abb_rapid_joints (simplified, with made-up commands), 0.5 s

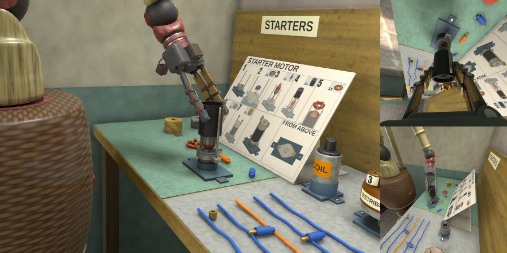R joints -19 6 36 116 -71 40 146, 484 -21 154, 27 -55 -79, 89 45 -1, 56. Torso joints 275. Camera 61 -741 347, 44 86 -27, 90 -44 6
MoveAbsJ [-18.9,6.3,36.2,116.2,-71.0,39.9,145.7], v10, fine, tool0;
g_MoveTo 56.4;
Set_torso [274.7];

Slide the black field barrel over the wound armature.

MoveAbsJ [-18.9,9.1,41.4,112.6,-76.4,38.6,152.5], v100, fine, tool0;
g_MoveTo 47.0;
